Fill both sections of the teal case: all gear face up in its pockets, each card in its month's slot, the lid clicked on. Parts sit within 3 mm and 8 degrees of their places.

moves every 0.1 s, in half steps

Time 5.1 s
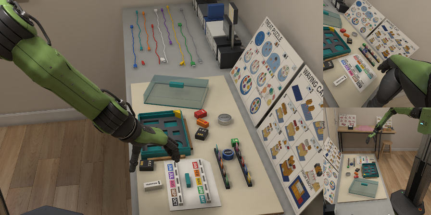C533 R483688474500600500589500545096t515488623i521606624m504606625r487607622e417583455

hold
hold
Ri501500500r500489501
Ri502500500m501500500r500458494
Rm502500500r502437467
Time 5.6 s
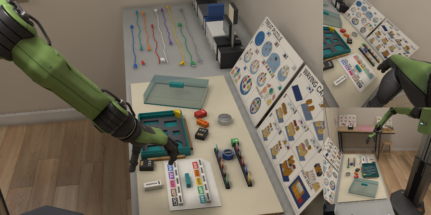C533 R483688474500600500589500545096t515488623i523605624m505606625r487574619e417583455

Rm502500500r503452448
Ri501500500r502481459
Rr501497481
Rr500499493
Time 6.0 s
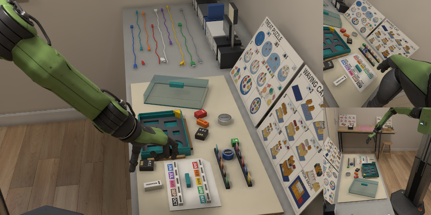C533 R483688474500600500589500545096t515488623i524605624m506606625r490540570e417583455

Rr500500495
R500502500
R500508500e500508500
R500512500e500512500
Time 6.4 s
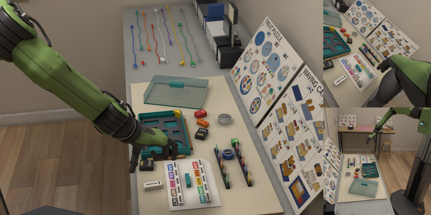C533 R483689474500600500589500545096t515488623i524605624m506606625r490540566e417584455

hold
hold
hold
hold
R480520488504512498500t500508501i500489501m500492500
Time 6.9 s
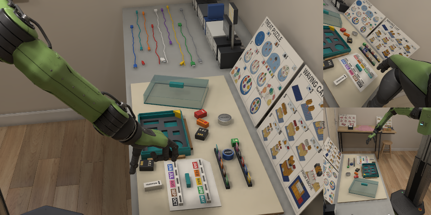C533 R483689474500600500589500545096t515488623i524605624m506606625r490540566e417585455

R460544476508522496500t500512501i500485501m500488500
R448558468508528494500t500513501i500487500m500488500
R446560468506530494500i500496500m500489500
R448564472504530496500t500506500i500497500m500495500
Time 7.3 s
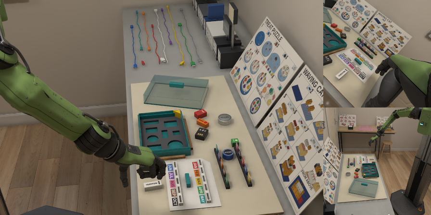C533 R474700468504600505596495528074t515502625i524590625m506592625r490540566e403598451

R450566476502530498500t500501500i500499500m501500500
R450568478500532500500t500508500i500494500m500498500r500500499
R448570476498532502500t500502500i500499500r500500499
R448572476496530502500t500508500i500496500m500495500
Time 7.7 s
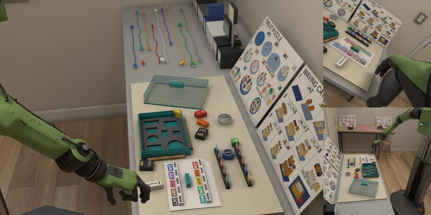C533 R463714463505600504600494506064t515508625i524586625m506588625r490540565e389613453

R448572478494528504500t500498500i500502500m500499500r500500501
R458558484494524506500
R468544490494518506500
R482526496496510504500m500501500
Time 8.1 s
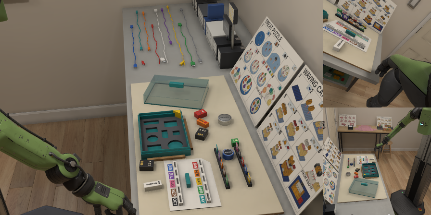C533 R454727460502600500599498488066t515506625i524588625m506587625r490540566e381624458

R490512498
R498502498500502500500
hold
hold
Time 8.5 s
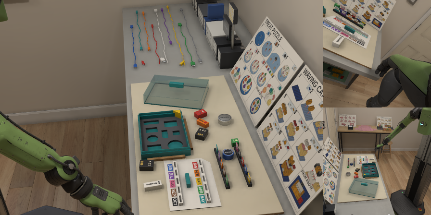C533 R453728459502600499599498486067t515506625i524588625m506588625r490540566e380625459

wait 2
B500500501
B500500509
B500500525
R502500504 B500500544
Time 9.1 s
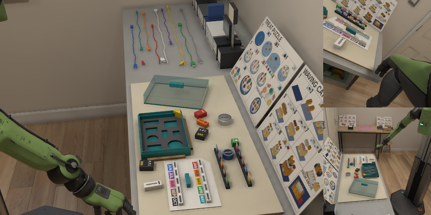C533 R455728462502600499599498489067t515506625i524588625m506588625r490540566e383625460

B500500559
B500500566
R500498502 B500500568
B500500564
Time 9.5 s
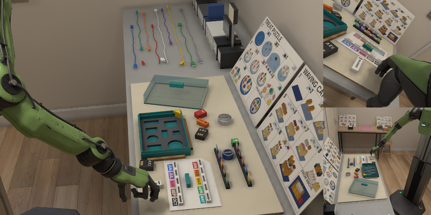C533 R472728485502600500600498507067t515506625i524588625m506588625r490540566e400625470

B500500555
B500500540
B500500523
hold
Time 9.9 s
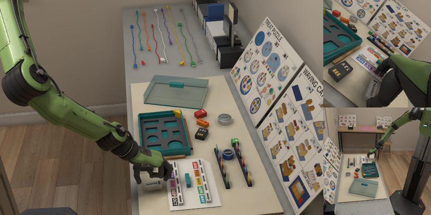C533 R480728502502600500598498520067t515506625i524588625m506588625r490540566e411625478

R499500496
hold
hold
hold
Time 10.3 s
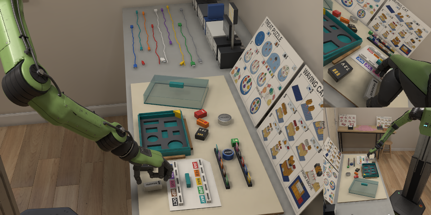C533 R480728501502600500598498519067t515506625i524588625m506588625r490540566e411625478

hold
R499508497
R499518496501500498500
R499520497
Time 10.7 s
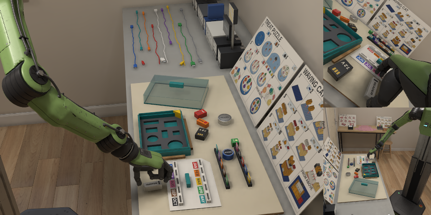C533 R480730501502600500598498519067t515506625i524588625m506588625r490540566e410627479

R498518499
R499512502
R500510500498500499500
hold
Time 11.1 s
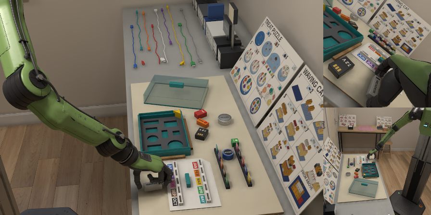C533 R480733501503600500598497519067t515506625i524588625m506588625r490540566e409630481

R500502500500500500500
hold
hold
Rt500504500i500495500m500495500
hold
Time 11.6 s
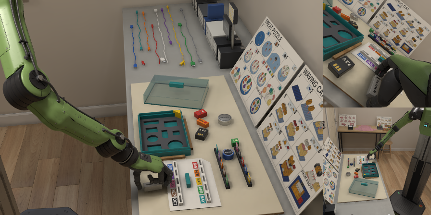C533 R480733501503600500598497519065t515507625i524586625m506587625r490540566e409631481

Rt500504500i500495500m500495500
Rt500504500i500495500m500495500
Rt500504500i500495500m500495500
Rt500504500i500495500m500495500
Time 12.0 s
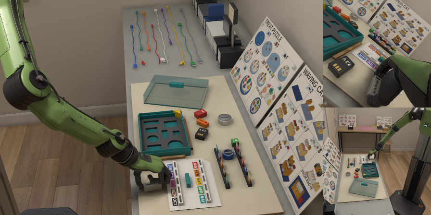C533 R480733501503600500598497519054t515511625i524580625m506580625r490540566e409631481

Rt500502500i500499500m500499500
Rt500508499i500498499m500497499r500500498
Rt501514498i499495499m500495498r500500497
Rt501515498i499493499m500494498r500500497
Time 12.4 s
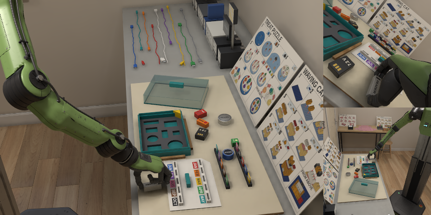C533 R480733501503600500598497519052t515513624i524580625m506579625r490540565e409631481

Rt501515498i499491499m500492498r500500497
Rr500500497
Rr500500497
Rr500500497
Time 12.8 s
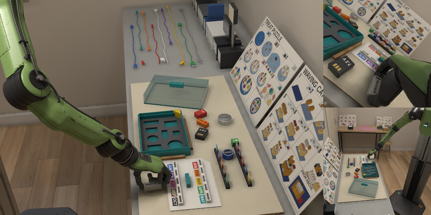C533 R480733501503600500598497519051t515513624i523579625m506579625r490540561e409631481

hold
Rr500501497
hold
hold
Rr500501499
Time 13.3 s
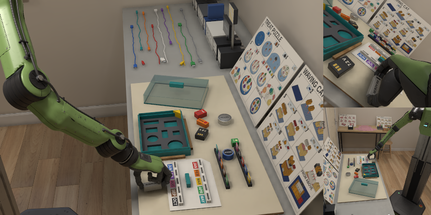C533 R480733501503600500598497519051t515513624i523579625m506579625r490542556e409631481

hold
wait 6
R501486509496496501500
R505472523490492499500
R509464552488492498500
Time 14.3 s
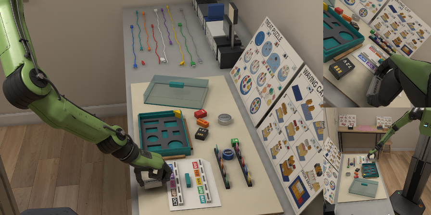C533 R480732502503600498598497521051t515513624i523579625m506579625r490542556e410629480

R511466578491494497500
R510468597495496496500
R508472605498500495500
R506472608501504496500
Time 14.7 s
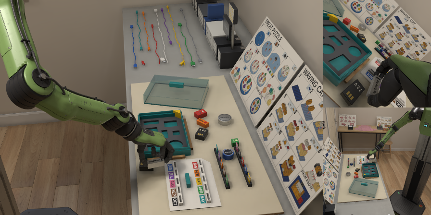C533 R483724521506599492597496525051t515513624i523579625m506579625r490542556e411631482

R503474607503506499500
R499478606504508501500
R496482607505510504500
R494484608504512506500
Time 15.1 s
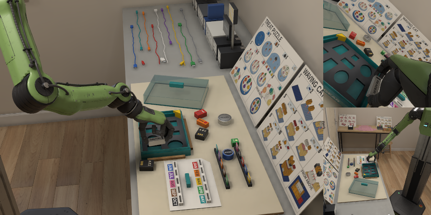C533 R483719543506600494598496519051t515513624i523579625m506579625r490542556e409642493

R491484609505512510500
R487484608504510512500
R486482605504508514500
R484478605502504518500
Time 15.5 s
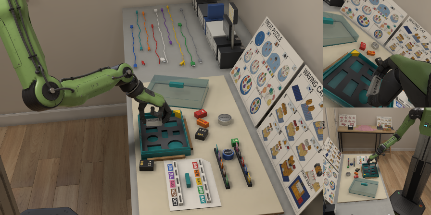C533 R481716566497600496599503511051t515513624i523579625m506579625r490542556e408653510

R485476603502502518500
R486478588500502517500
R488484564500500513500t500515498i500492499m499492499r500501499
R491490537501500509500
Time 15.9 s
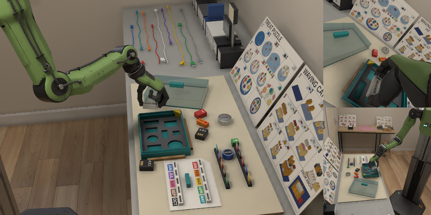C533 R478711584486599497598515510051t515513624i524579625m506579625r490542556e410658528

R495496515
hold
R499500502
hold
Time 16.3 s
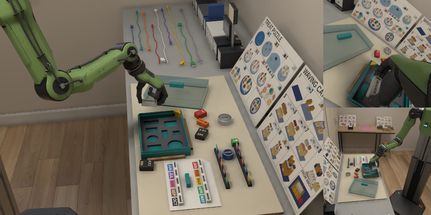C533 R477711586484599497598516510051t515513624i524579625m506579625r490543555e410658530

hold
R502494501
R506488502500502500500
hold
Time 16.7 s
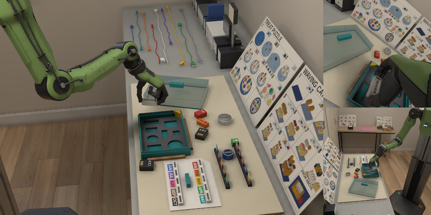C533 R477710586484599497598516509051t515513624i524579625m506579625r490543555e410658530

hold
hold
hold
R500508500e500510500
R500524500e500524500
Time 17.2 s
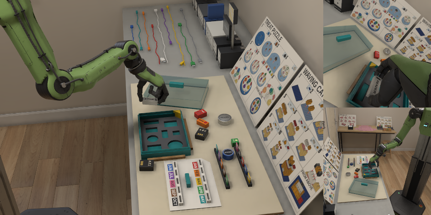C533 R478709587484599498598516509051t515513624i524579625m506579625r490543555e411658531

R500540500e500538500
R500552500e497544501
R500554500e497546501
R499548502e499544502
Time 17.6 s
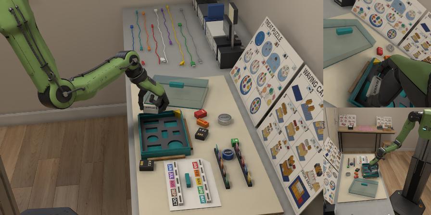C533 R478720586484599498598517509051t515513624i524579625m506579625r490543555e411667531

R497540501e500544500
R498540499e500544500
R500540500e501544498
R500532500e503542499
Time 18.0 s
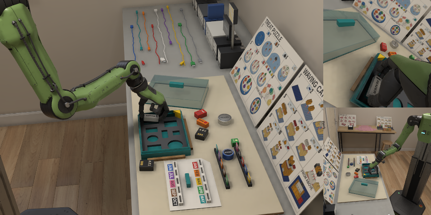C533 R478729586484599498598517509051t515513624i524579625m506579625r490543555e410676531

Re503524497
hold
hold
hold
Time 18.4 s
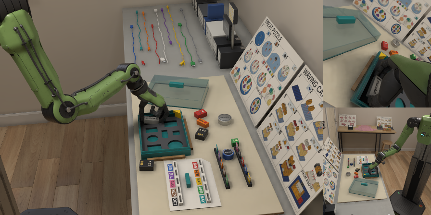C533 R478731586484599497598516509051t514512624i524578625m506578625r490543555e411679530

hold
R502500501
R504500501
hold
hold
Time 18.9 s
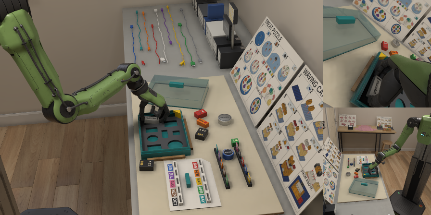C533 R478731587484599497598516509051t514512624i524578625m506578625r490543555e411679531

hold
Rt501508500i500497500m500497500
Rt500499500i500499500m500499500
Rt500498500i500501500m500501500
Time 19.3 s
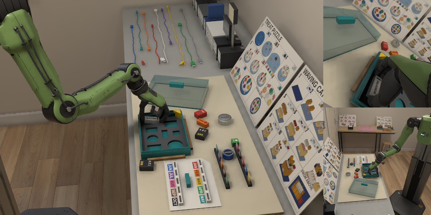C533 R478731587484599497598516509053t515511624i524579625m506579626r490543555e411679531

R500502500t500498500i500503500m500503500
Rt500497500i500504500m500504500
Ri500504500m500504500
Ri500504500m500504500
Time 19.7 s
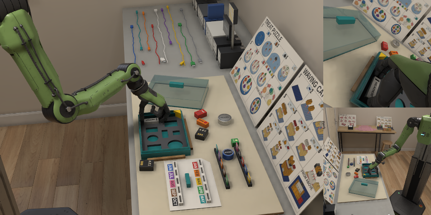C533 R478731587484599498598516509058t514509624i524581625m506582625r490543555e411679531

hold
Rt500497500i500503500
Ri500503500m500502500
hold
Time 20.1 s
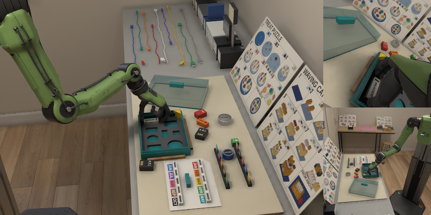C533 R478731586484599498598516509061t514508624i524583625m506584625r490543555e411679530

Rt500497499
Rt500497499
hold
Rt500497500
Rt500497500
Rt500497500
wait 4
Rm499500501
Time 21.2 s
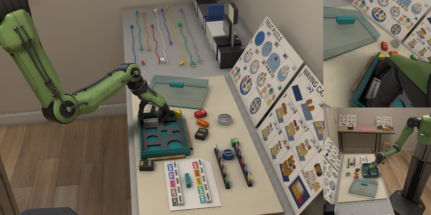C533 R478731586484599498598516509063t514506624i524584625m505584625r490543555e411679530

Rt500498501
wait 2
R498486499498500499500t501500500i500500501m501500500r500498505
R499470497499502497500t501504500i500499501r500497511
R500462487506506489500i500498500
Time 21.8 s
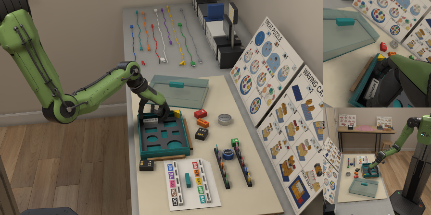C533 R478728586485599497598515509063t515506624i524585626m506583626r490541561e411679530

R500464470512510483500t500501500i500500499
R500470441514510479500t500505500i500497500m500497500r500501500
R500476415512510479500t500502500i500499500m501500500r500501500
R499486400507508481500t500505500i500497501m500499500
